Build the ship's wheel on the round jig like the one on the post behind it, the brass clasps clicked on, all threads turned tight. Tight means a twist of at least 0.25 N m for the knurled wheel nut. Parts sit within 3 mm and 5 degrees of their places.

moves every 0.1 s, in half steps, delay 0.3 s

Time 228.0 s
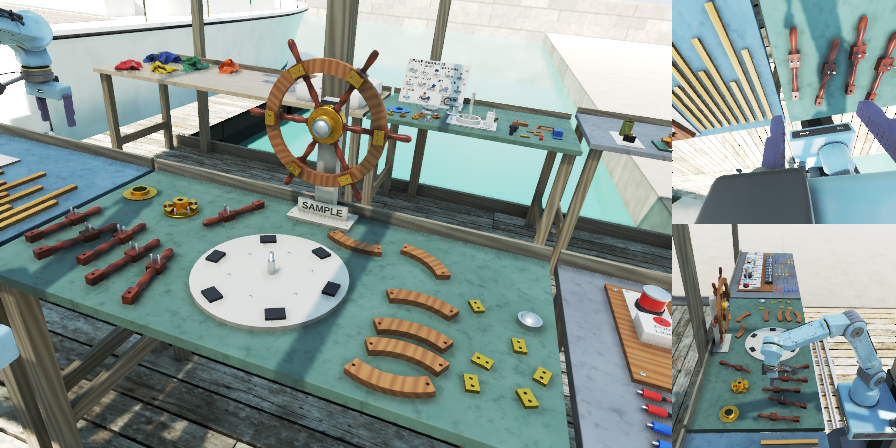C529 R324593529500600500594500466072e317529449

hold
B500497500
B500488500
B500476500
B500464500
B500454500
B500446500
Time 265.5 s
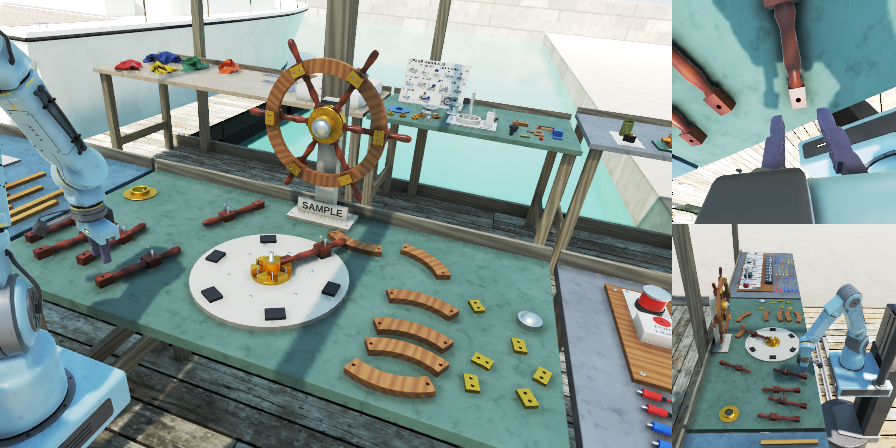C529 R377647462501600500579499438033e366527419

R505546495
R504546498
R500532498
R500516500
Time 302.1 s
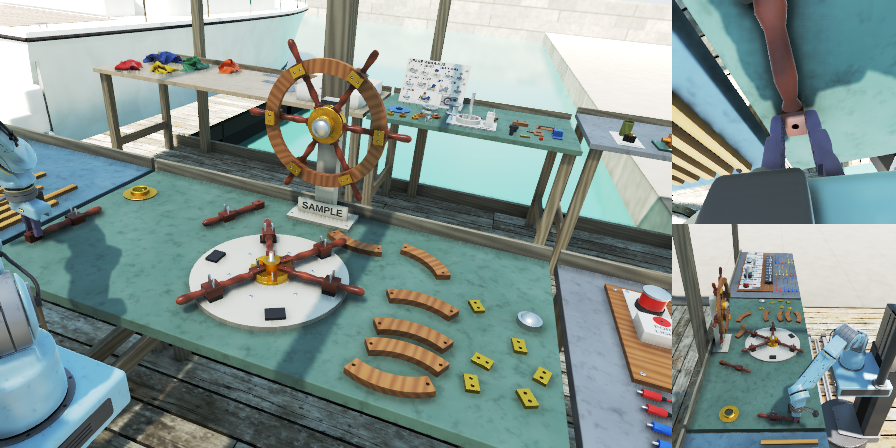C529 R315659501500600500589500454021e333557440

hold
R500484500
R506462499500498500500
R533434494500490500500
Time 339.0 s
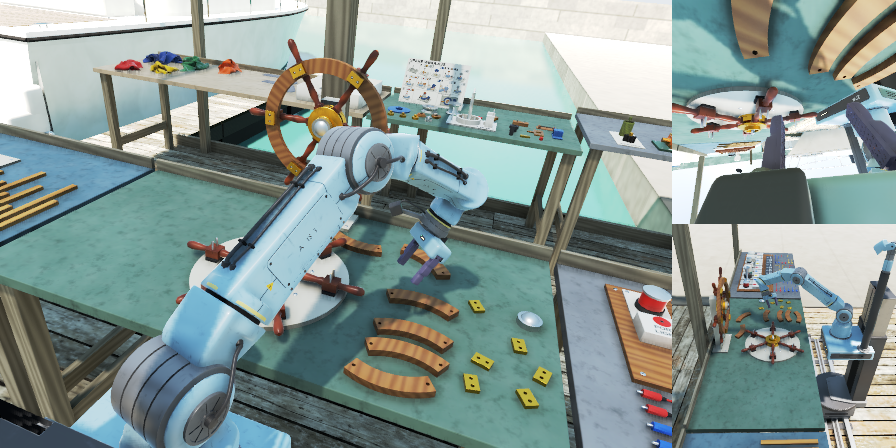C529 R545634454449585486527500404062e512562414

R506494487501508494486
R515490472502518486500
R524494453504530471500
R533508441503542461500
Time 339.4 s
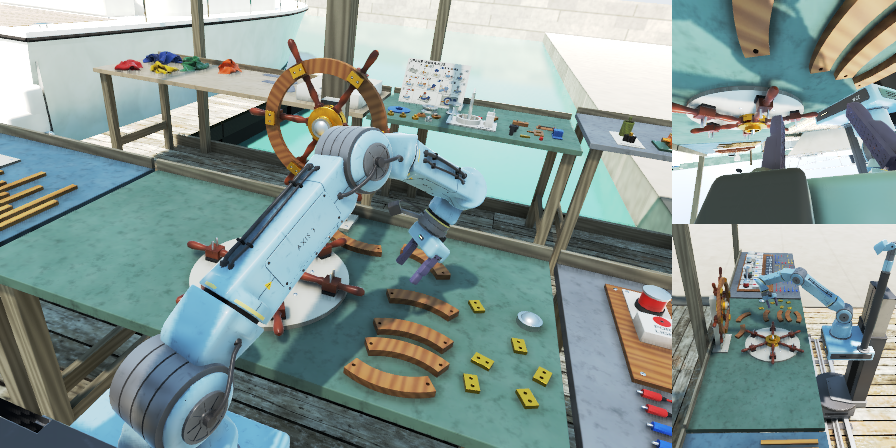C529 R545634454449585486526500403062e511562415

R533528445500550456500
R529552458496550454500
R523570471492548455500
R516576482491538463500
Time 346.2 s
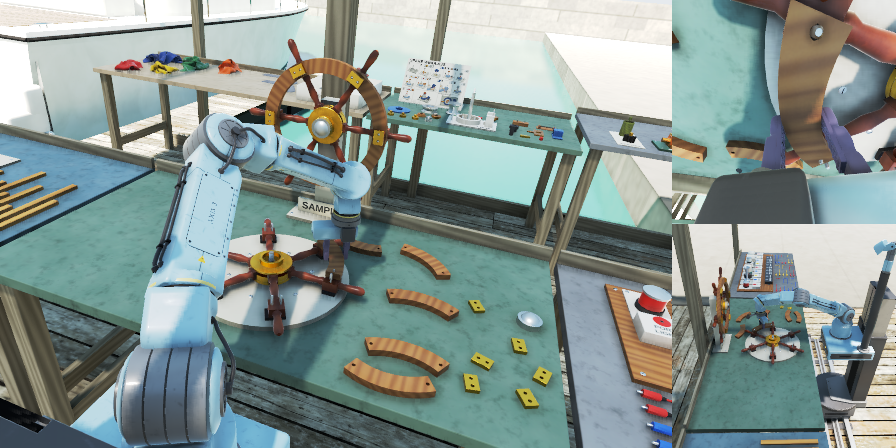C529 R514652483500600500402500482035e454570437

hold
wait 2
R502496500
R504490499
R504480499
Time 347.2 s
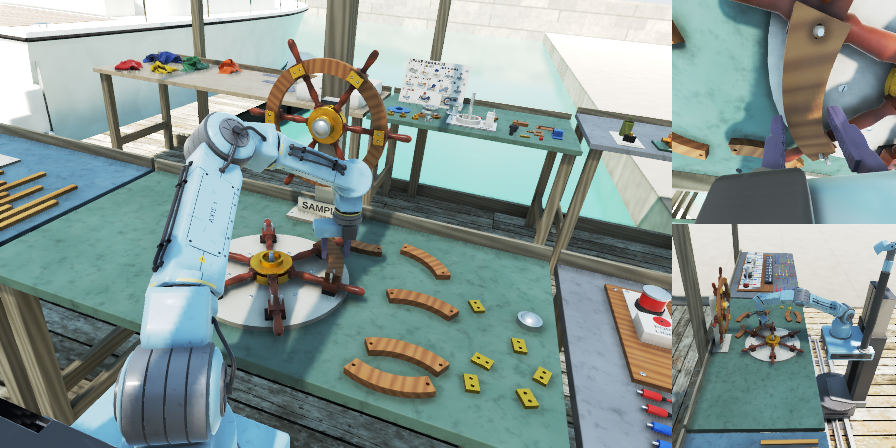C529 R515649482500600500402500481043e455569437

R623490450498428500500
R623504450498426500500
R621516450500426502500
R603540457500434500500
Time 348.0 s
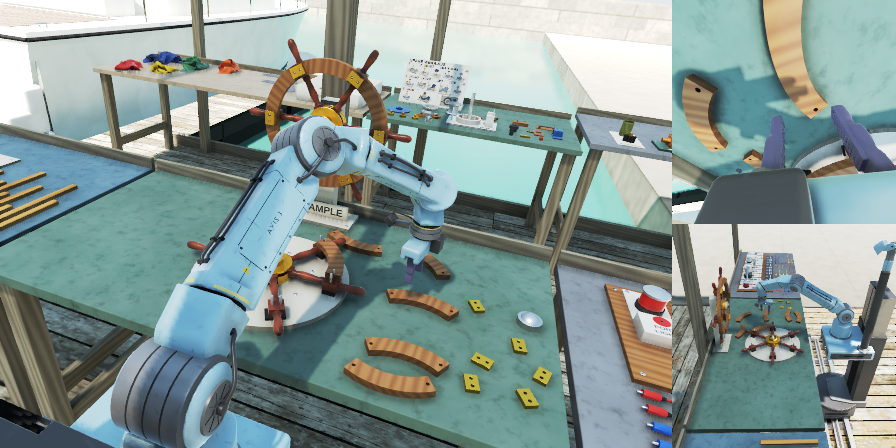C529 R559648465500600500452500412047e493564427

R500512500500500498500
R500504500
R498500500500500500500
R500500500
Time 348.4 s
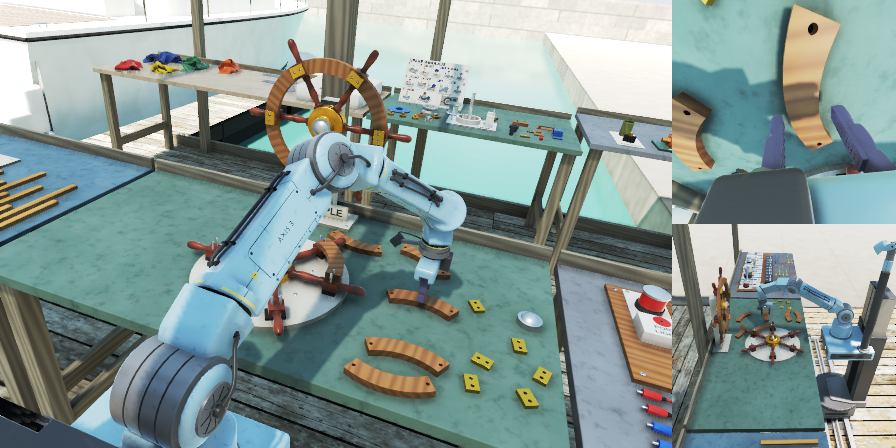C529 R564656464500600500462499408047e500570428

hold
R500502500
R500508500
R500516500
R500524498
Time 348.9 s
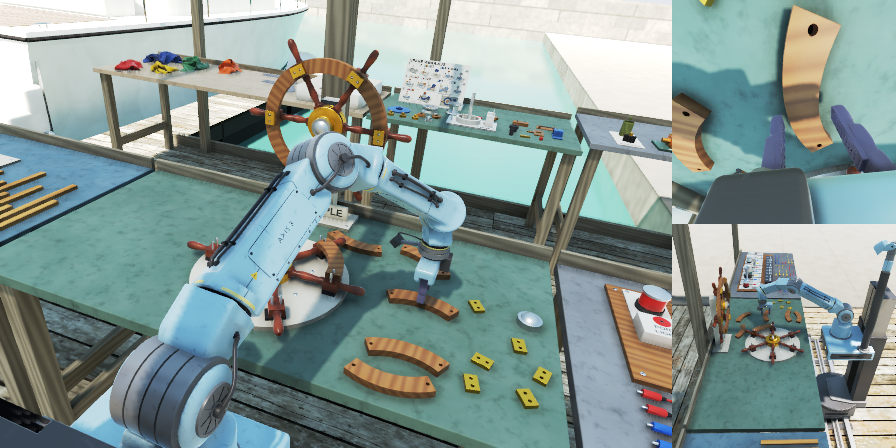C529 R564657464500600500462500408047e500570428

R500526498
R500518498
R500508500
R500502500
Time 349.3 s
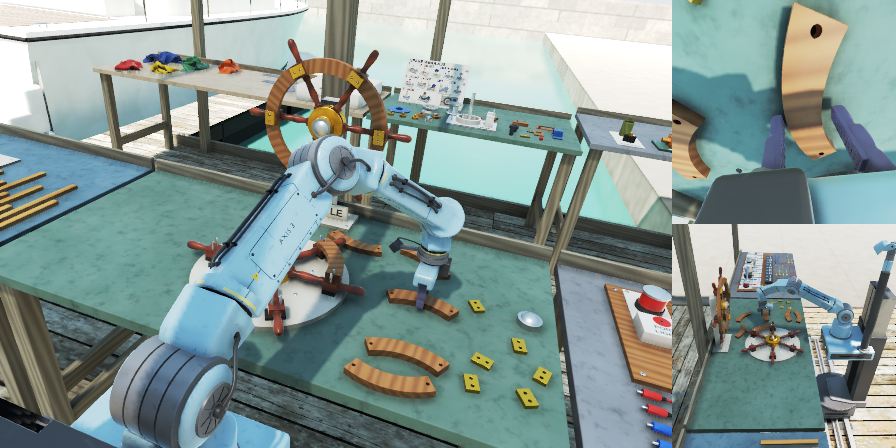C529 R564661463500600500462500408047e500572429

R500500500500500500460
R500500500500500500460
R500500500500500500460
R500500500500500500460
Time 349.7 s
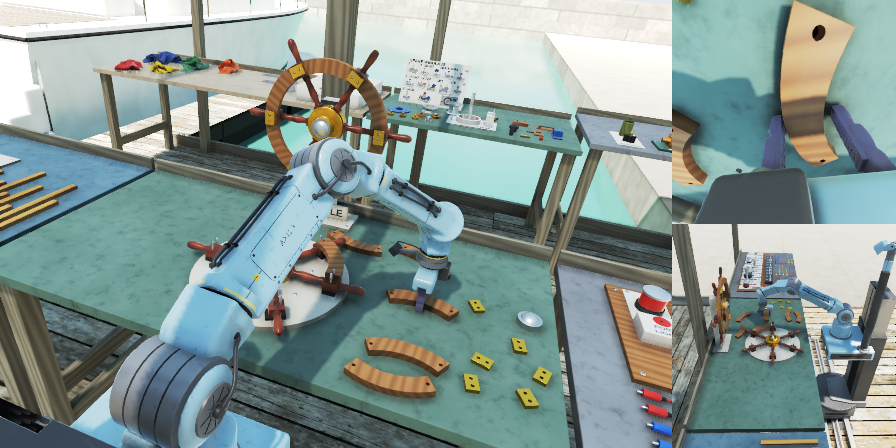C529 R564662463500600500462500408047e501573429

hold
hold
hold
hold
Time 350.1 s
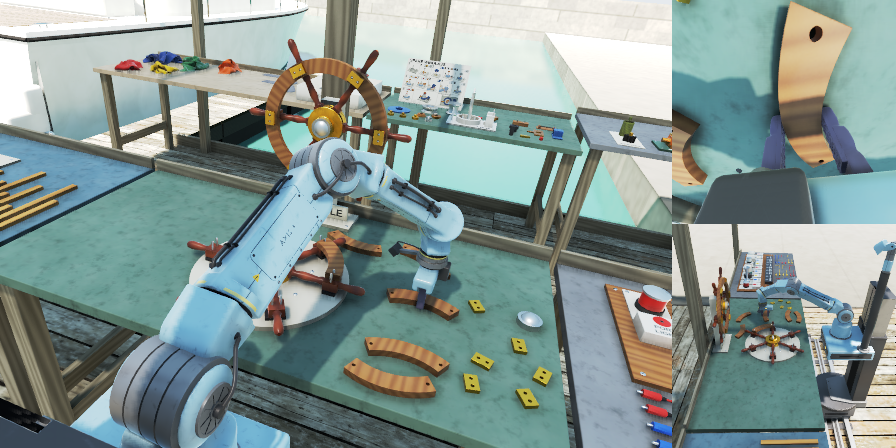C529 R564662463500600500462500408036e501573429

R500482500
R496460502
R485426510
R469404522
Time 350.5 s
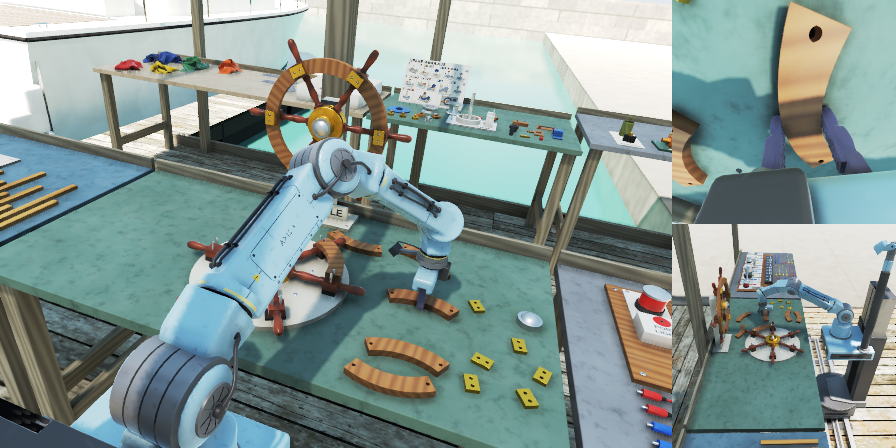C529 R564662463500600499462499408035e501573429

R443410542
R419436557
R402466569498498500500
R398486571
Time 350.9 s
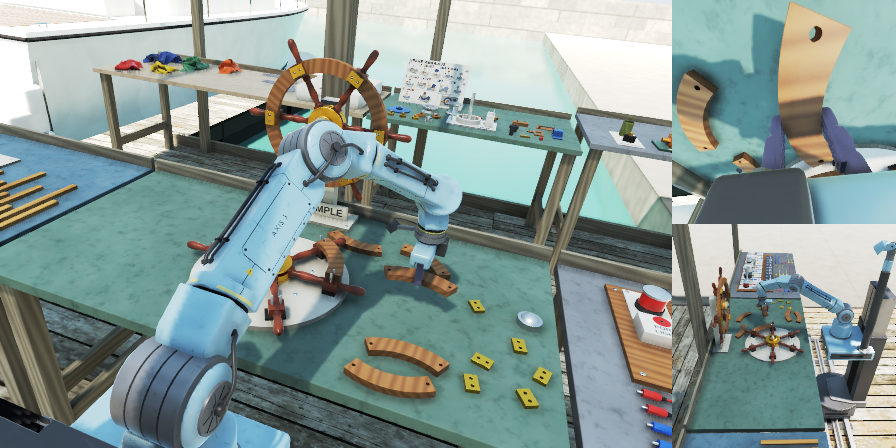C529 R559645466500600500461500408035e496565427

R398498573500498500500
R394502574
R396500572500498500500
R396500574500496502500
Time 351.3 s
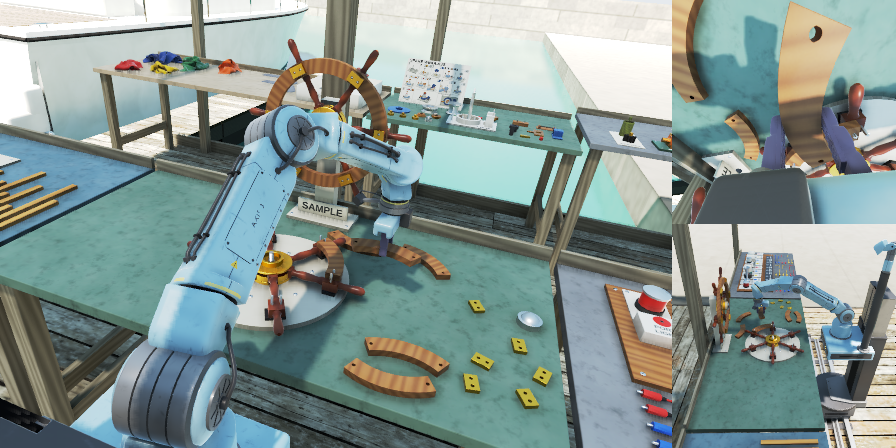C529 R538639481500600499462499407035e482561429

R396500572e446526521
R394502572e444534523
R396502572502498500500
R400506571
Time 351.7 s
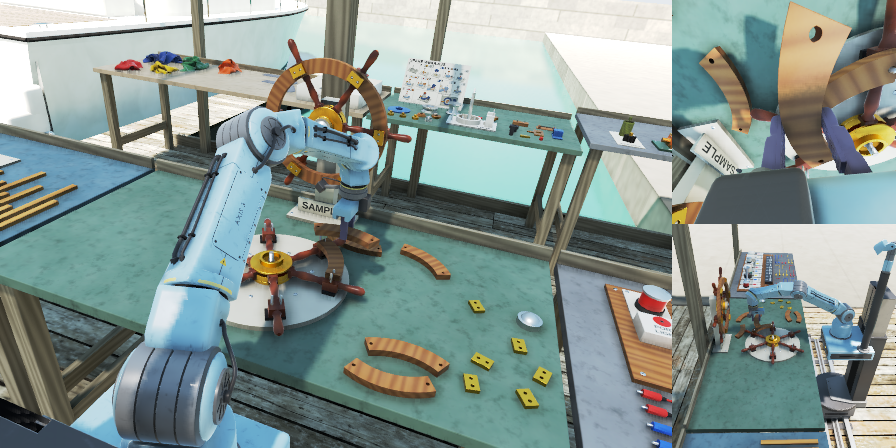C529 R515639497500600499464499407035e470564434

R420510556500498500500
R443514540
R471518522
R489520507
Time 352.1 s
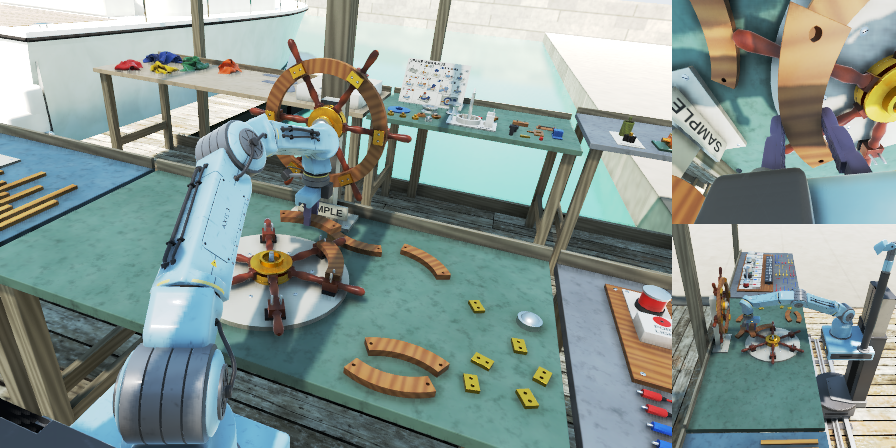C529 R492640511500600500465500406035e459573439

R500512500
R500506500
hold
hold
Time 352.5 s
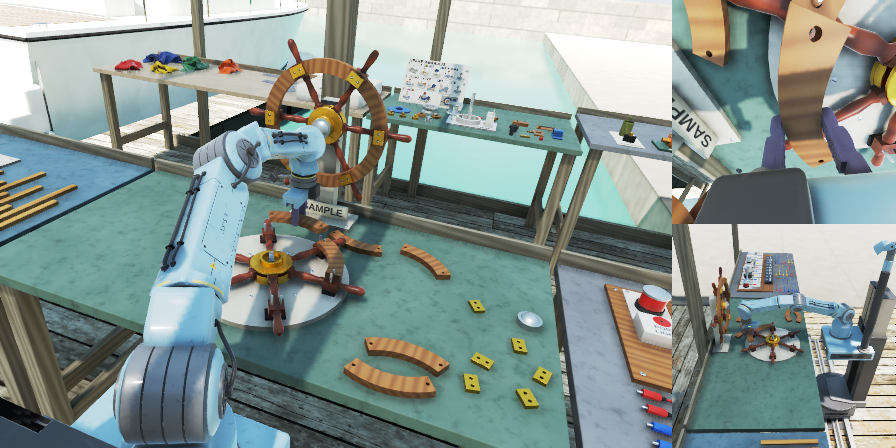C529 R487644515500600499465499406035e457578441

hold
R500502498
R500504498500502502500
R500510500
R500516500500500500500
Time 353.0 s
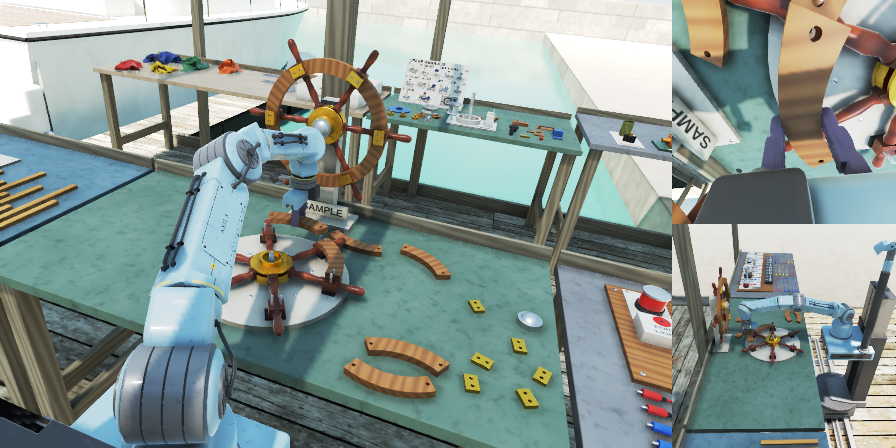C529 R487644515500600499465499406035e457579441

R500514500
R498508500
R500512500
R498514500
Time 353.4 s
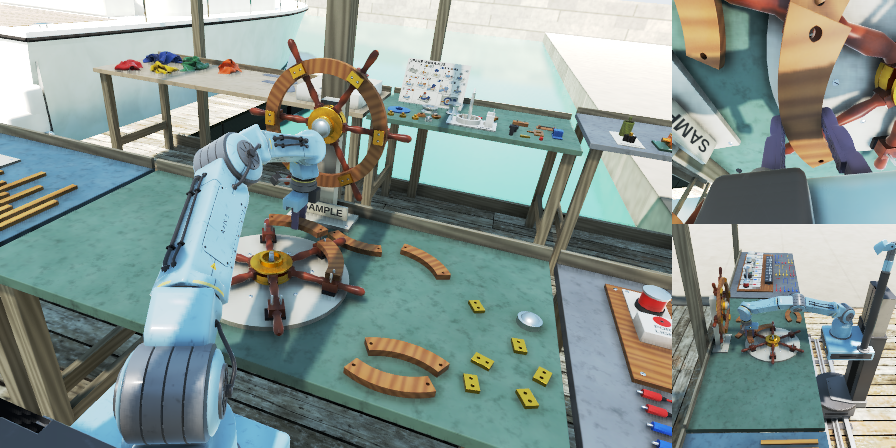C529 R487646515499600500465499406035e457579442

R498508500
hold
R500500500
hold
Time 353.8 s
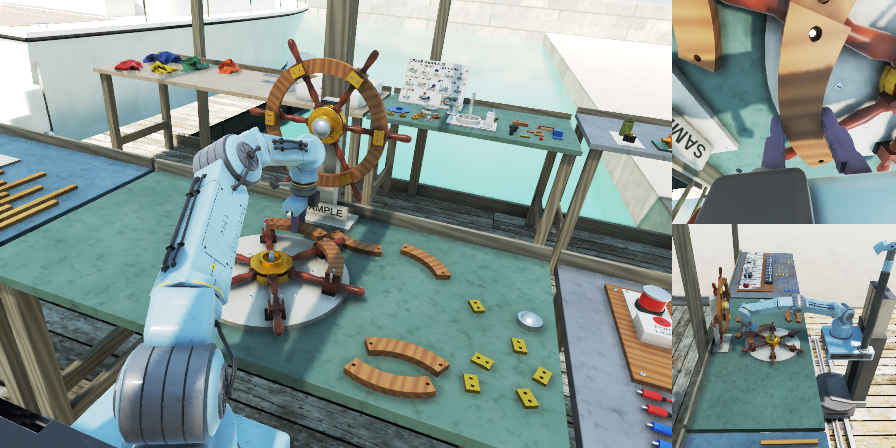C529 R487649515499600500465499406035e456580442

R500502500
R500510500
R500516500
R500514502
R500508502500500500510
R500504500500500498508
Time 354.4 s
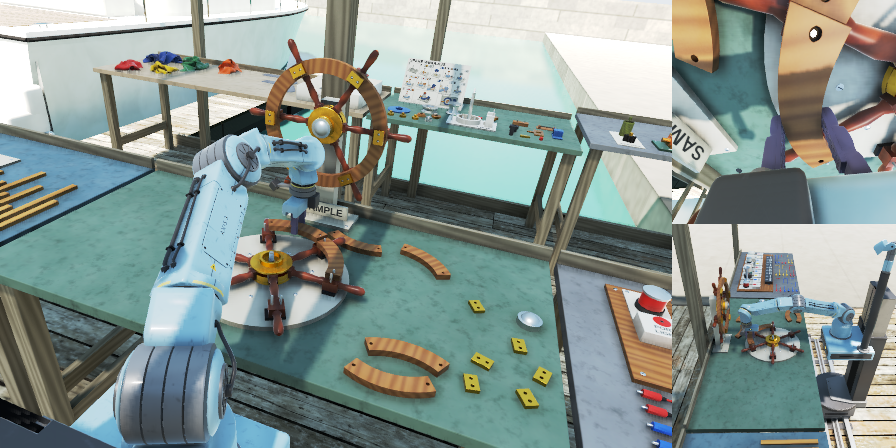C529 R486650515499600500465499406035e456581442

hold
hold
hold
hold
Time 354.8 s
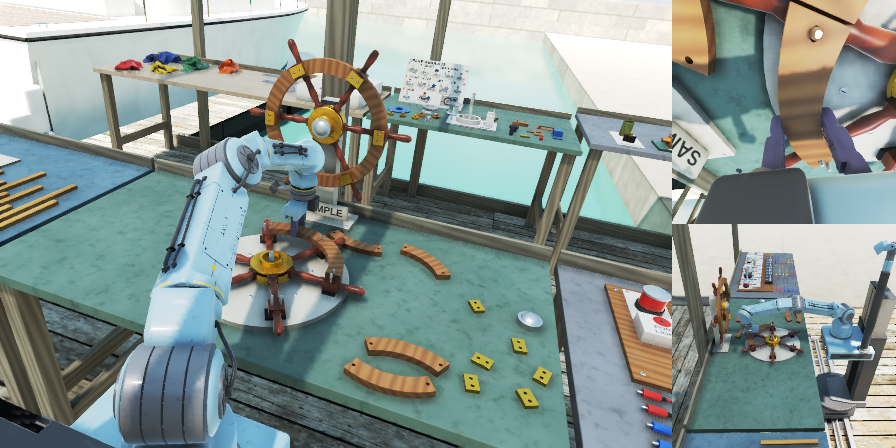C529 R486652515500600499465499406035e456582443

hold
hold
hold
hold
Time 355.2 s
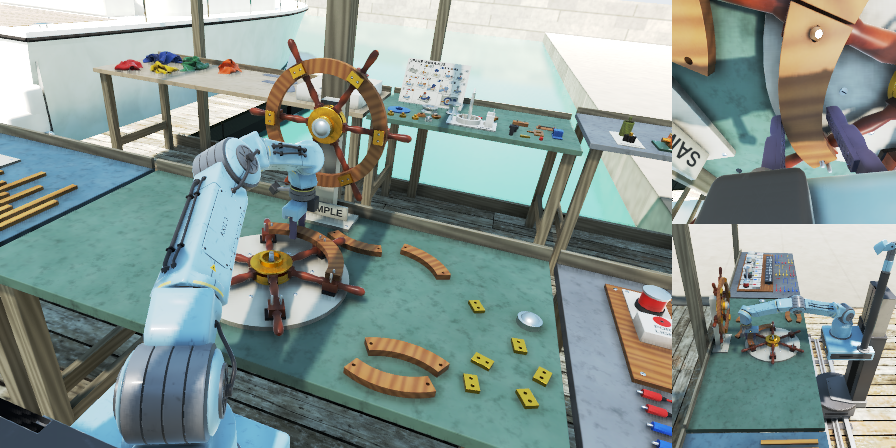C529 R486652515500600499465499406043e456582443

R500496502
R502490504
R502482504
R506474499500498500500
R527462491500486500500
R556456481500468498500
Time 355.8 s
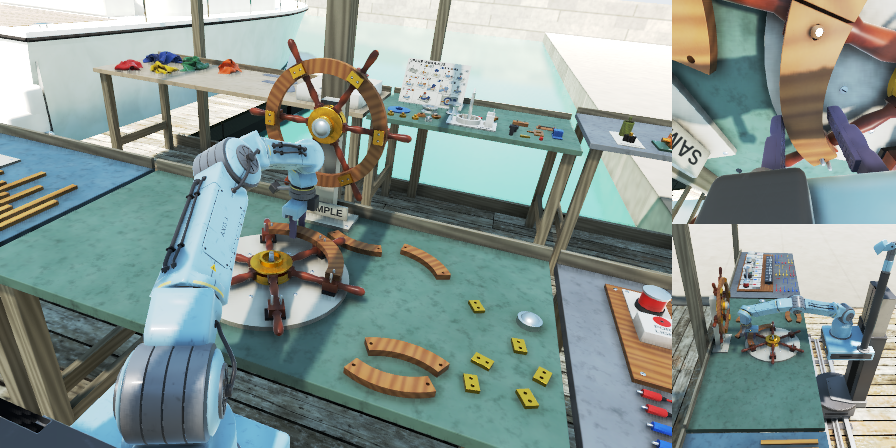C529 R487651516500600499465499406043e456582443

R587468471500450498500
R606486464499434496504
R616498463499424494500
R610500464501420494500
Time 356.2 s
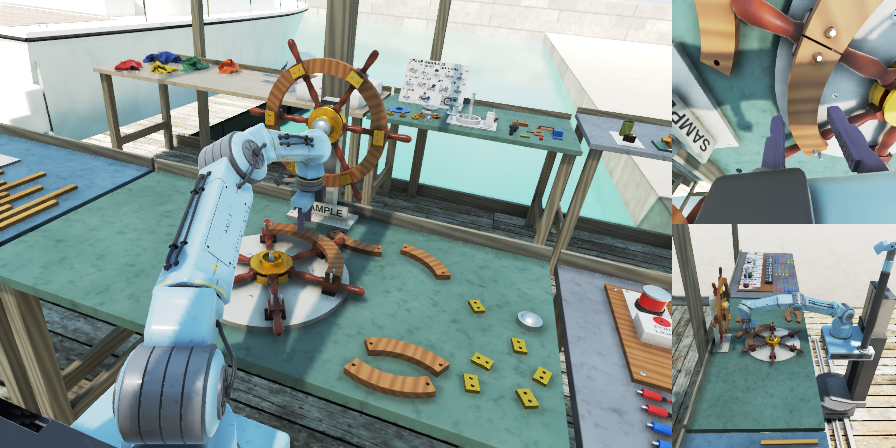C529 R493644514501600500476500403043e460577441

R608500464501416496500
R607500466501416496500
R605500469503414496500
R607500466505414495500
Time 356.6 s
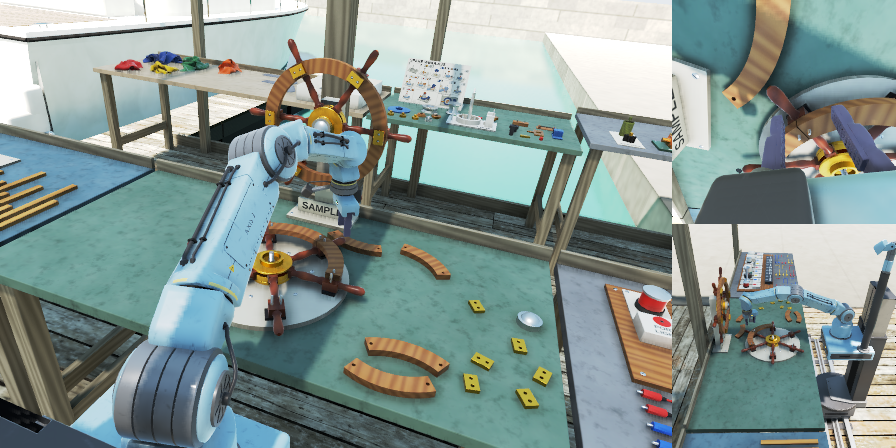C529 R517642506504600501531500405047e475572437

R604500465505418495500
R605502467506418497500
R607510466504418499500
R606520464506422499500
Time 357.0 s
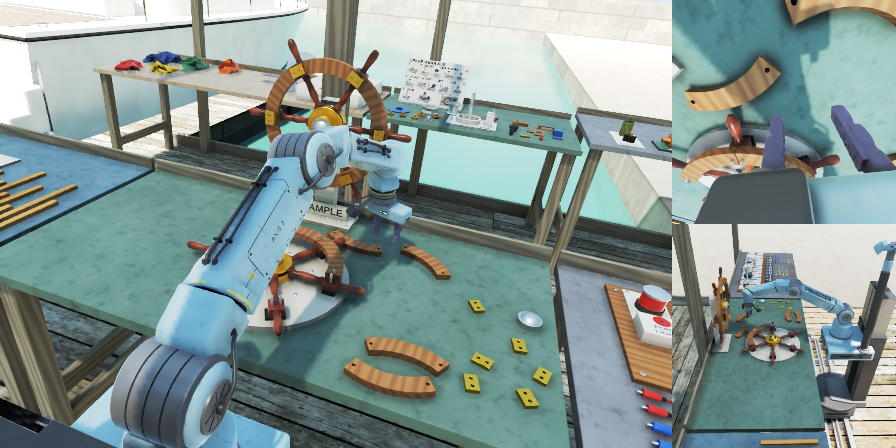C529 R540642499504600507582500442047e493571431

R591540470506432499500
R568556477504444499500
R539560487502466500500
R517544494502486500500
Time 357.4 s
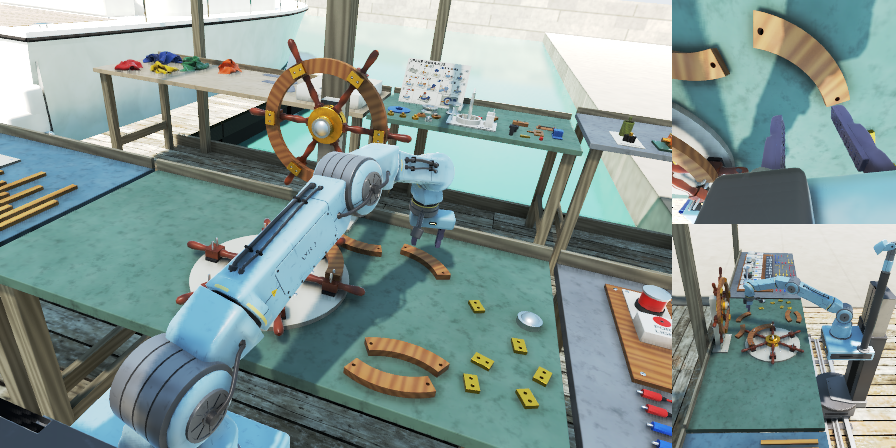C529 R563644492500599512600500499047e513578424

R504522499
R500512502
hold
hold
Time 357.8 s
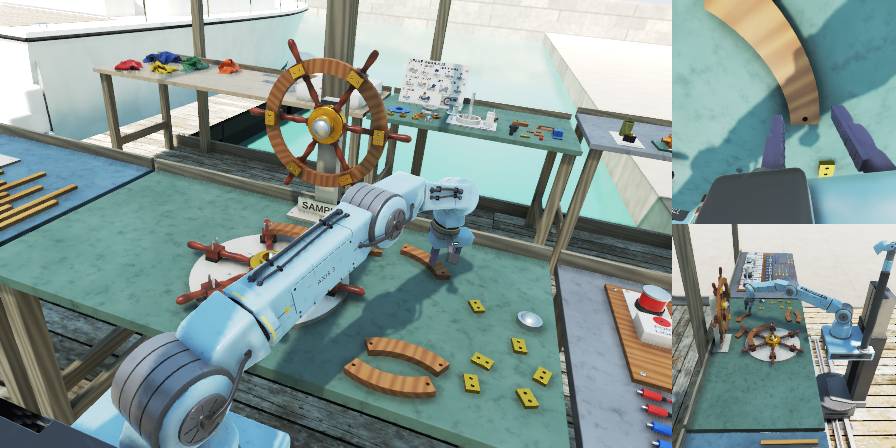C529 R573655489496599513596500527047e522590422

R500500500
hold
R500502500
R502508500
R502516502500502500500
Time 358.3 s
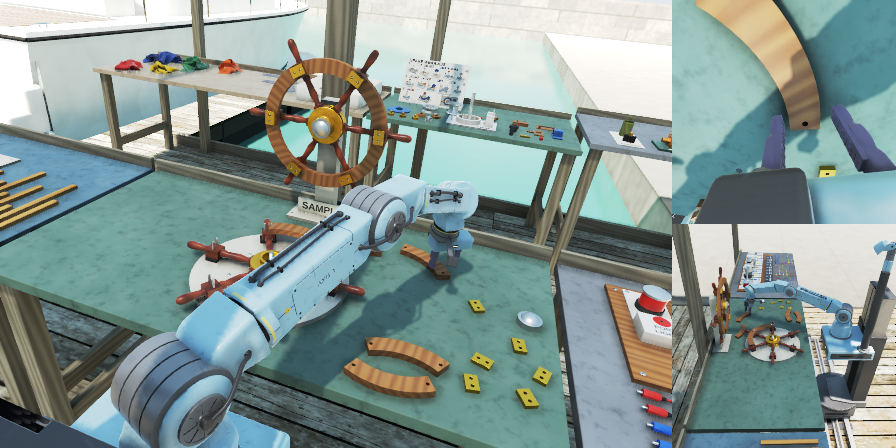C529 R573656489496599514596500527047e522590422

R502522504
R502524504
R502518502
R500508502
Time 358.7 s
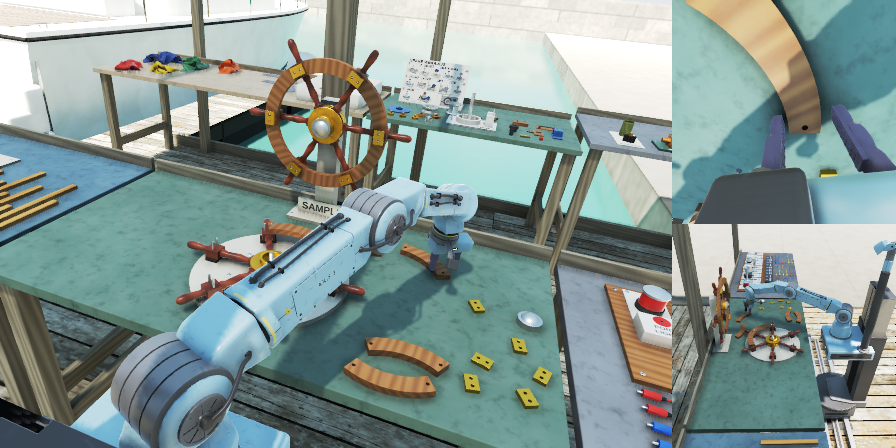C529 R574659489496599514597500526047e523592422

hold
R500502500
R500502500500500500460
R500500500500500500460
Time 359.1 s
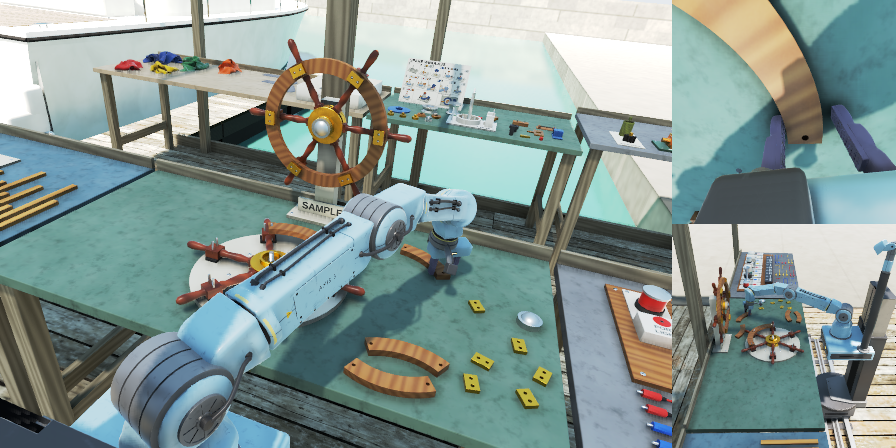C529 R574662490496599514597500526047e523595423

R500500500500500500460
R500500500500500500460
hold
hold
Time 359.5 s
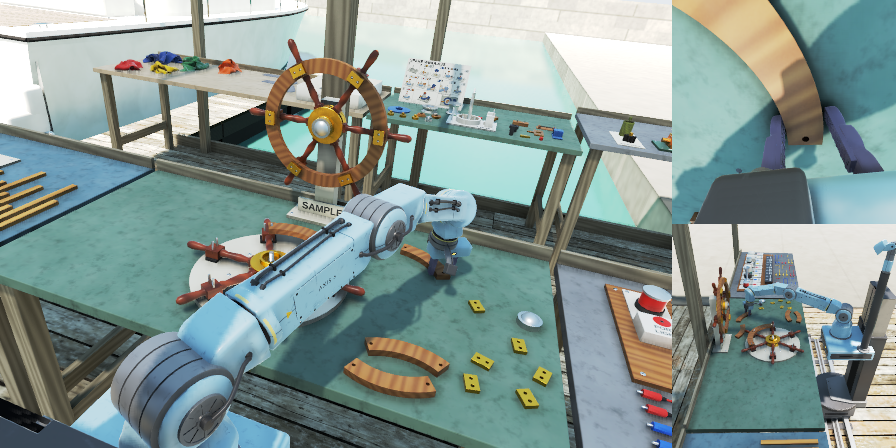C529 R574662490496599514597500526036e523595423

hold
hold
R500480500
R496458499500502500500
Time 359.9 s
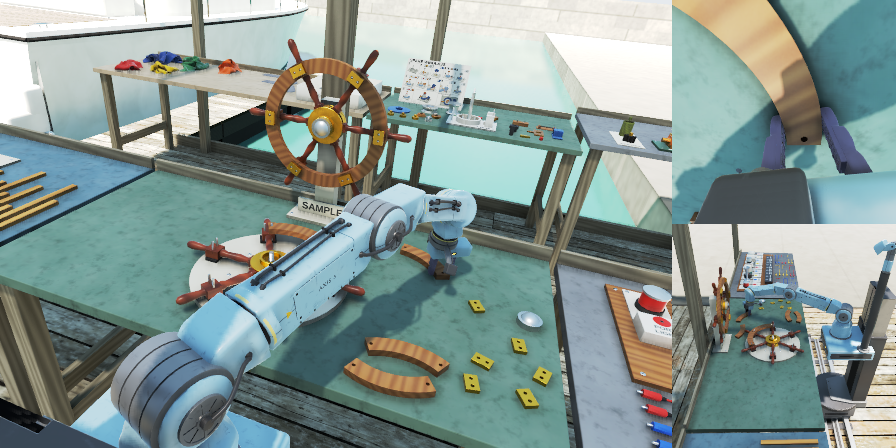C529 R574662490496599514597500526035e523595423

R483422490500512500500e471424496
R465402482500524500500e456386489
R448416474500530500500
R439450467500530500500
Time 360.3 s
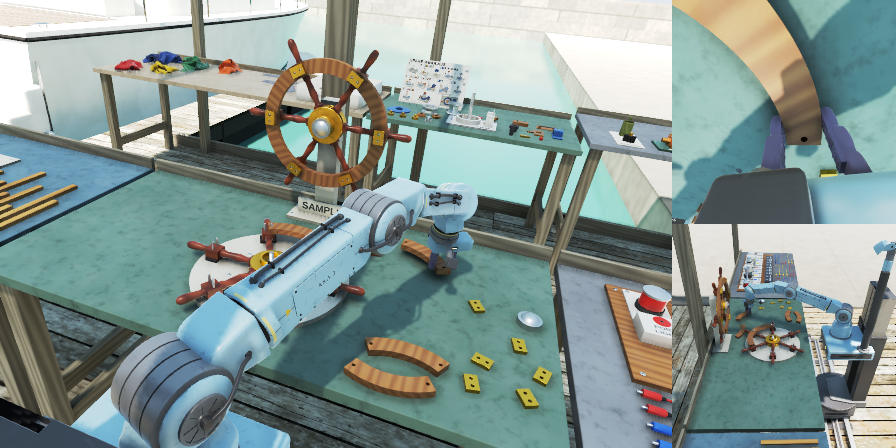C529 R573656489497599514597500524035e523592422

R435470466500530500500
R425478463500534500500
R414488457498542500500
R403496450498546500500
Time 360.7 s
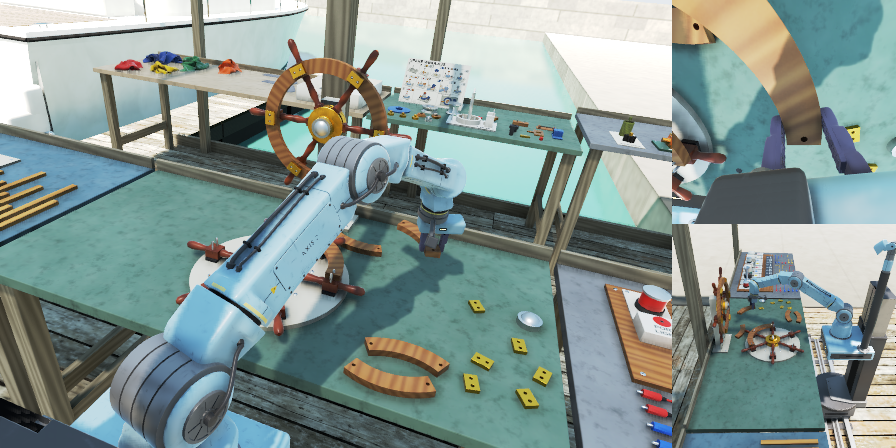C529 R562641483500599514600500503035e512568419

R394500445500552500500
R388500442500556500500
R380500441498560500500
R382500440498558502500
